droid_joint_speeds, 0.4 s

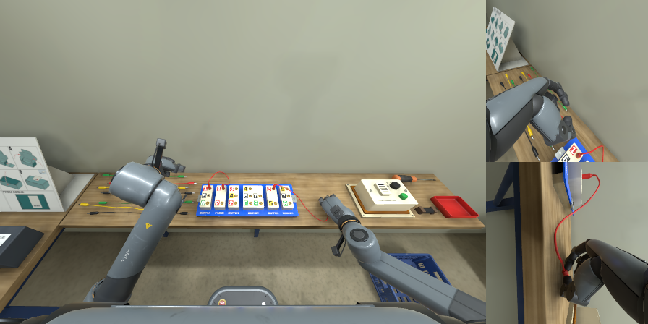R joints -23 70 -31 111 -56 -33 69, 446 -369 7, 52 -52 -68, 80 56 19, 1, tips 17 34 108, 25 57 109, 6 44 75, -13 41 67. L joints -6 24 -21 143 -12 -91 107, 486 221 214, 58 -42 -70, -45 -88 16, 9, tips 17 -28 107, 26 -64 109, 6 -44 75, -13 -40 67. Torso joints 722. Base. Head 0 48. Camera 128 1 626, 67 0 -74, 0 -100 0

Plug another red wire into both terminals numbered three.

[0.00, -0.01, 0.00, -0.01, -0.01, 0.01, 0.01, 1.00, 0.001, 0.018, -0.006, -0.002, -0.015, -0.007, 0.000, 0.000, -0.011, 0.000, 0.000, -0.011, 0.00, 0.00, 0.00, 0.00, 0.00, 0.00, 0.00, 0.90, 0.000, 0.000, 0.000, 0.000, 0.000, 0.000, 0.000, 0.000, 0.000, 0.000, 0.000, 0.000, 0.000, 0.000, 0.000, 0.000, 0.00, 0.00]
